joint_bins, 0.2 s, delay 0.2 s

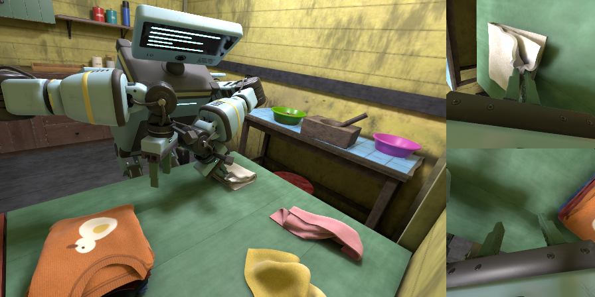R joints 139 49 -93 115 101 -93 27, 470 -212 881, 1 0 -100, 64 -77 0, 61. L joints 139 -10 -114 78 106 -110 83, 467 24 815, -3 67 -75, 2 -74 -67, 6. Torso joints 275. Base. Camera 934 -439 1203, -66 63 -41, 65 75 12

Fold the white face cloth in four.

129 128 129 128 129 127 128 141 133 129 126 131 132 130 127 14 125 128 128 128
